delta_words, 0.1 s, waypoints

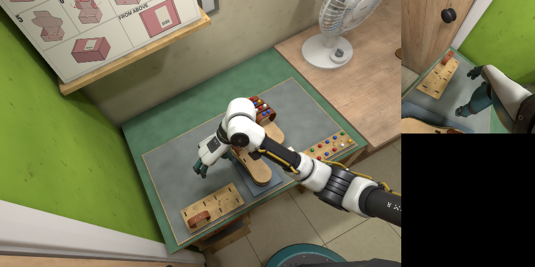R -78 746 284, 0 100 0, -90 0 -44, 88, tips 15 -5 124, 24 98 125, 6 98 125, -10 40 66, -21 39 59. Base. Camera 896, -15 87 47, 99 17 0

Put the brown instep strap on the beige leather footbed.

R left 39 near 78 tipaway 0t500500500i500500500m500499500l500500500 B500500500
